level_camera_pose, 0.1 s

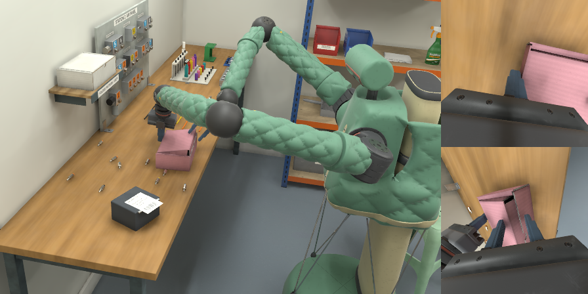R -47 903 1820, -58 81 7, 81 58 -9, 42. L -194 932 1826, -9 99 15, 99 10 -11, 0. Base. Camera 990, 3 46 89, 100 -6 0
R488726705442581507581558491042 L452733706491599515599510489000 B500500500

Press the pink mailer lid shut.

R488726705443582507581557491042
